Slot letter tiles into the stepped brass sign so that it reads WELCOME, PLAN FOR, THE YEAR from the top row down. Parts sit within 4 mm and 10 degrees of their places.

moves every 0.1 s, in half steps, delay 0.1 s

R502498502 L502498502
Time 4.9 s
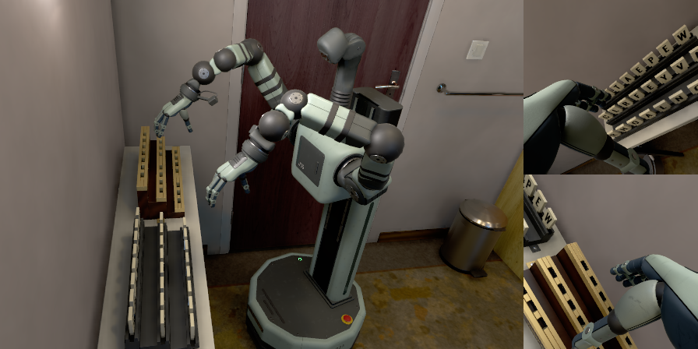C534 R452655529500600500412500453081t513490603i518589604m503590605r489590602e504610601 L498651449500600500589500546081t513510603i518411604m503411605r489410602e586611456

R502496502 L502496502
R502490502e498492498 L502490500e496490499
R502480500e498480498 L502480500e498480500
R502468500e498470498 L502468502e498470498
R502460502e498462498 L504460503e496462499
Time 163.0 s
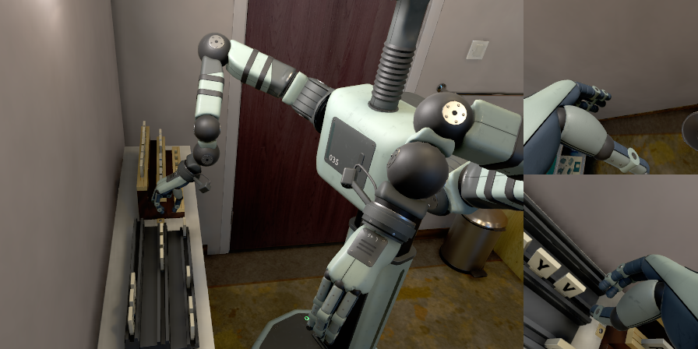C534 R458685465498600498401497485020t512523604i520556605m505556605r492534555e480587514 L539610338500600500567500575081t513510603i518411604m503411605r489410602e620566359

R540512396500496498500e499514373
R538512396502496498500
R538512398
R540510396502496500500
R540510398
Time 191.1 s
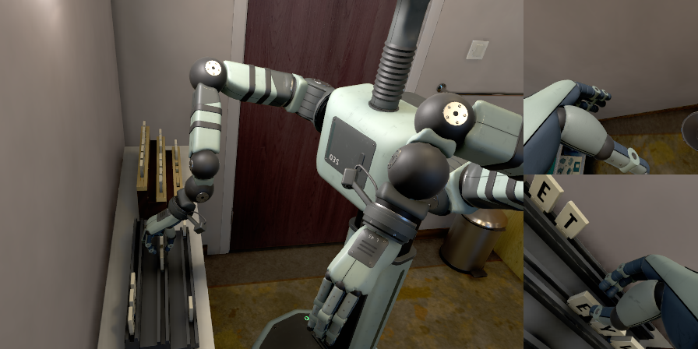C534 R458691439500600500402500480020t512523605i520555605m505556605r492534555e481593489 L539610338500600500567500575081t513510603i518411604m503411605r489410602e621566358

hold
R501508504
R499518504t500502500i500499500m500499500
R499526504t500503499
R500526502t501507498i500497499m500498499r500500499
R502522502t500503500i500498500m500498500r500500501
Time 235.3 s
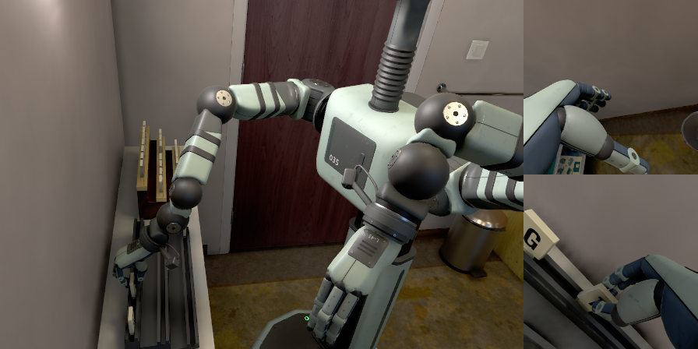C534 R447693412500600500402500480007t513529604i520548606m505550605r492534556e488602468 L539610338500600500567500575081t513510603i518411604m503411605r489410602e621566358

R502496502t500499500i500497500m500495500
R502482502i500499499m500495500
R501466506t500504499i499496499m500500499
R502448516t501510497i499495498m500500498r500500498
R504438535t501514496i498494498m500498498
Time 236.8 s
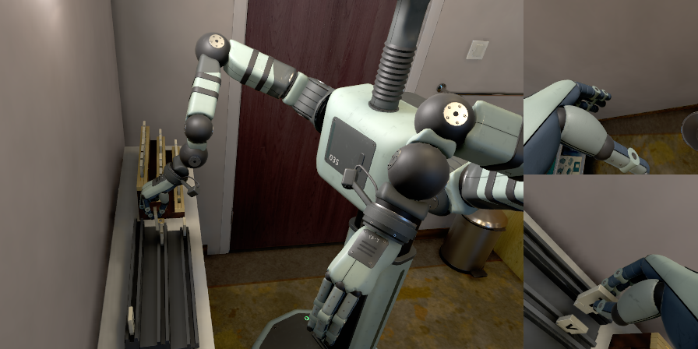C534 R451679463498600499402498482003t512530604i520546606m505548605r492534549e481585518 L539610338500600500567500575081t513510603i518411604m503411605r489410602e621566358

R510504608500502502500e523518618
R510504608500502502500
R510504608
R511504604500502500500t503511496r500501500
R511508586
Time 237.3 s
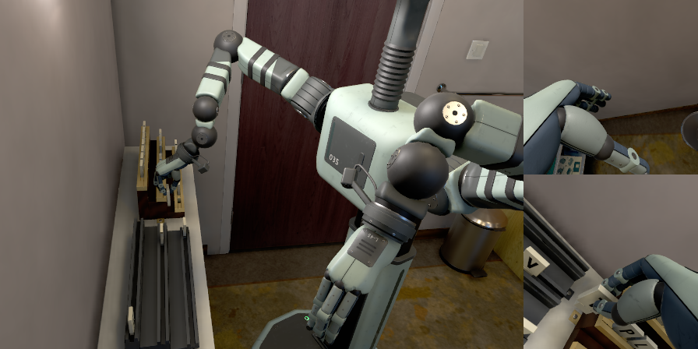C534 R453680491496600498401496484003t512530604i520546606m505547605r492535547e494594552 L539610338500600500567500575081t513510603i518411604m503411605r489410602e620566358

R509512570
R507514557500500500500
R507526553e589650560
R509546558e596636541
R509554556500500500500e583588525
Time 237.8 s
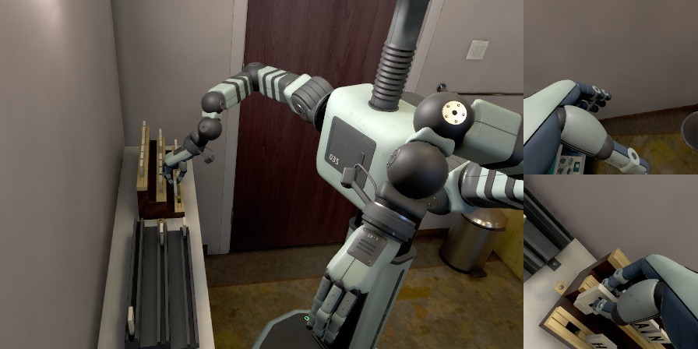C534 R455686508496600498401496485003t513530604i520546606m505547605r492536547e516627570 L539610338500600500567500575081t513510603i518411604m503411605r489410602e620566358

R506546533e549544510
R502530512e520518503
Re504506499
hold
hold
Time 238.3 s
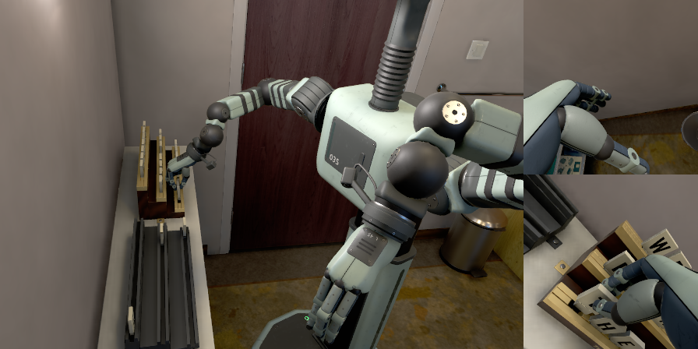C534 R455693512496600498401496485003t513530604i520546606m505547605r492536547e523633572 L539610338500600500567500575081t513510603i518411604m503411605r489410602e620566358

hold
hold
Rt501510497m499495497r500501499
R504498499
hold
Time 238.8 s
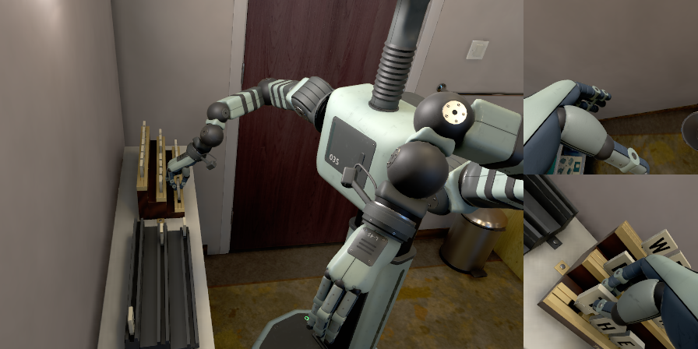C534 R455693512496600498401496485003t513530604i520546606m505547605r492536547e523633572 L539609338500600500567500575081t513510603i518411604m503411605r489410602e620566358

hold
hold
R502504502494500499500
R501510504490500499500
R501514504492500499500
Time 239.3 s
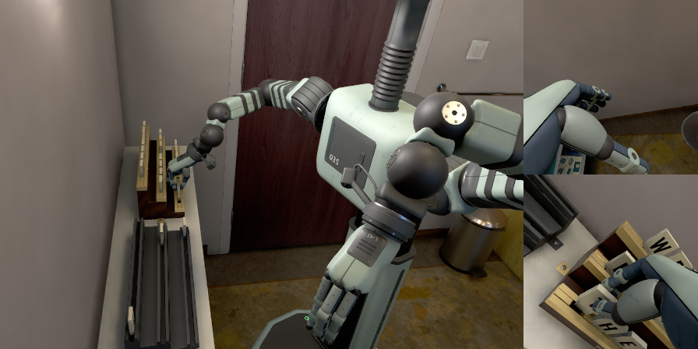C534 R455694512497600494401496485004t513530604i520546606m505547604r492537546e525634572 L539610338500600500567500575081t513510603i518411604m503411605r489410602e620566358

R502514502
R502516500
R502516498
R502516498
R502514500e504512497
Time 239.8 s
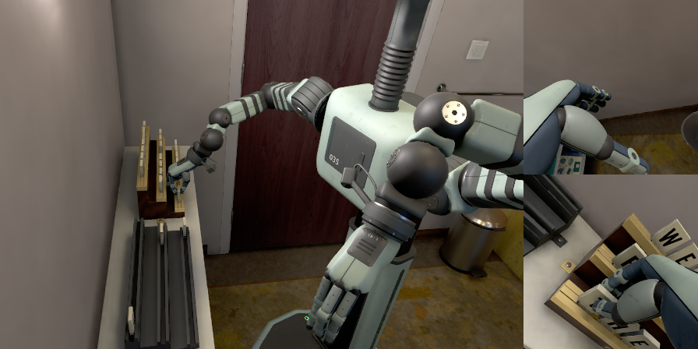C534 R455699512497600493401496485004t513530604i520546606m505547604r492537546e526636572 L539610338500600500567500575081t513510603i518411604m503411605r489410602e620566358

hold
Rm500497499
hold
hold
Rt501506498i499497499m500498499
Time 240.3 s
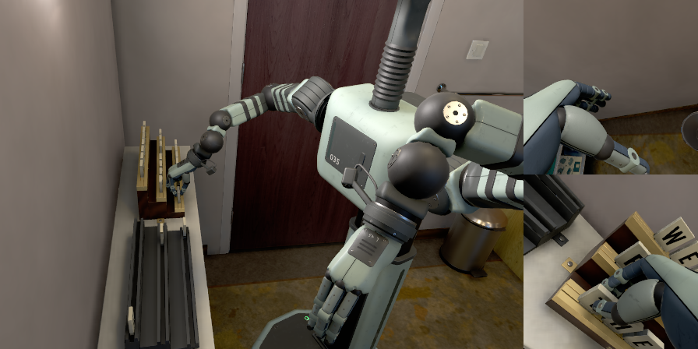C534 R455699512497600493401496485003t513530604i520545606m505547605r492537546e527637572 L539610338500600500567500575081t513510603i518411604m503411605r489410602e620566358

Rt500499500i500499500m500499500
Ri500501500m500501500
hold
Rt500499500i500501500m500502500
Ri500502500
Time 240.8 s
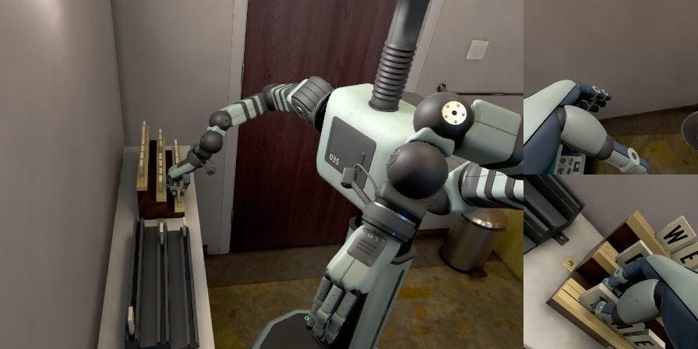C534 R455700512497600493401496485007t512528604i520547606m505548605r492537546e527637572 L539610338500600500567500575081t513510603i518411604m503411605r489410602e620566358

Rt500496500i500504500m500504500
Rt500497500m500503500
Rt500499500i500506500r500499504
Ri500504499m500502500r500497505
R502492500r500498506
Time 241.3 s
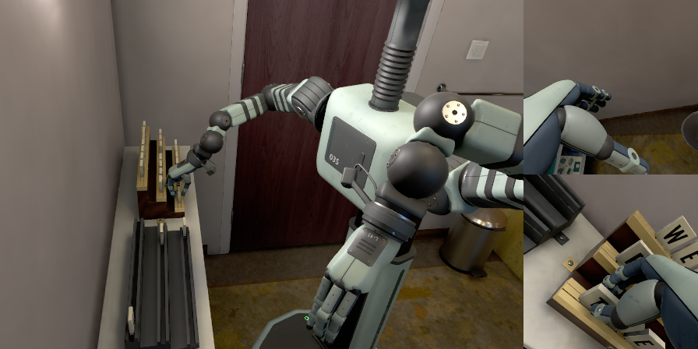C534 R455700512497600493401496485014t512525604i520553606m505552605r492535550e527637572 L539609338500600500567500575081t513510603i518411604m503411605r489410602e620566358

R502478500r500499504
R502456502r500500503
R502432502r500500502
R503416494t500496500i500504500m501504500e474468501
R504412484t500492500i500507500m501508500r500500501e460460495
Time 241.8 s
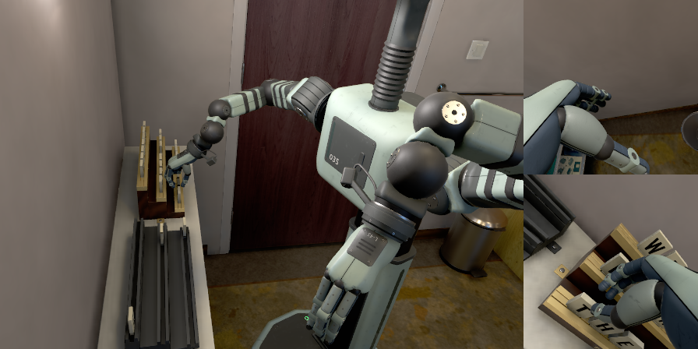C534 R456687512497600493401496485017t512525604i520555605m505554605r492534554e524632573 L539610338500600500567500575081t513510603i518411604m503411605r489410602e620566358

R507414465502498498500t500490500i500510500m500510500
R512424441506496497500t500489500i500510500m500511500r500500501
R516436427508494497500t500492500i500508500
R518448426510496497500
R517458436506498497500
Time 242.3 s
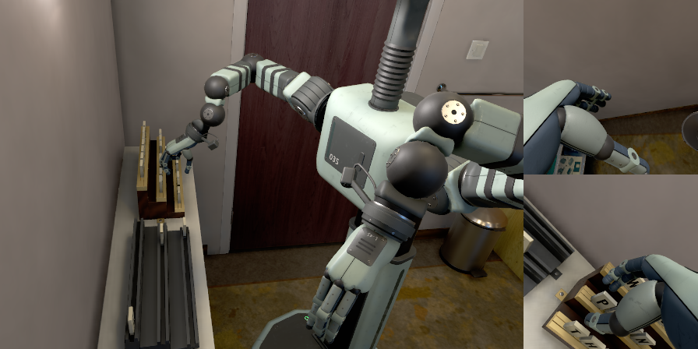C534 R458669497499600498402498481043t512512605i520568605m505567605r492534555e503605564 L539610338500600500567500575081t513510603i518411604m503411605r489410602e620566358

R512472453504498499500
R508482473
R505492491
hold
hold
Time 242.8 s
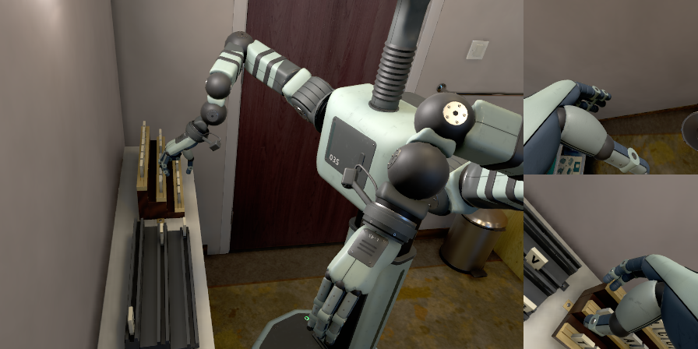C534 R460665490500600500402500480044t512511605i520568605m505568605r492534556e496593555 L539609338500600500567500575081t513510603i518411604m503411605r489410602e620566358

hold
hold
hold
hold
hold
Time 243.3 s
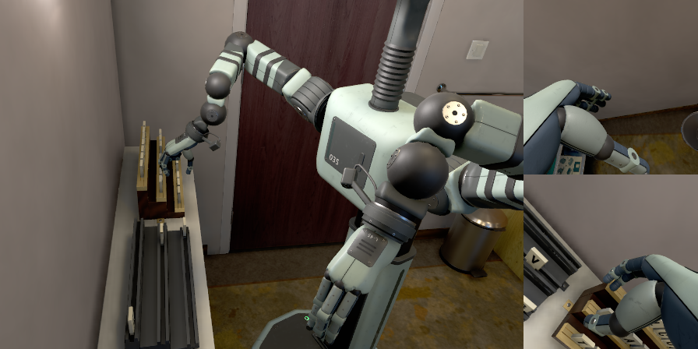C534 R460665490500600500402500480044t512511605i520568605m505568605r492534556e496594555 L539610338500600500567500575081t513510603i518411604m503411605r489410602e620566358

hold
hold
hold
hold
hold
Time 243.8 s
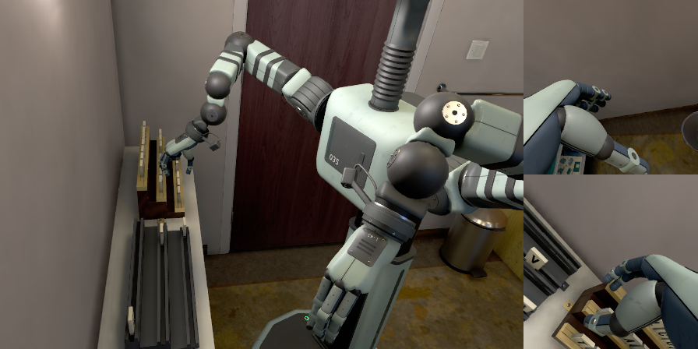C534 R460665490500600500402500480044t512511605i520568605m505568605r492534556e496594555 L539610338500600500567500575081t513510603i518411604m503411605r489410602e620566358

done
